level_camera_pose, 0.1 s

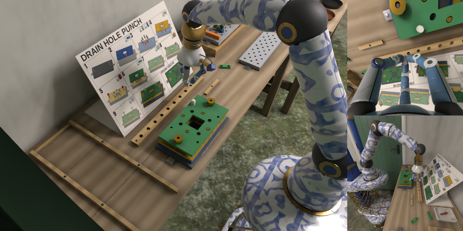R 69 674 766, 0 100 1, -99 0 -17, 9, tips 0 -12 146, 11 6 146, -11 6 146. Base. Camera 768, 2 75 67, 100 -2 0
R517669442500600501401500483009t500500500i500500500m500500500 B500500500

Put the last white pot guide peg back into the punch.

R513669428500600500403500475000t500509495i488493493m512493493
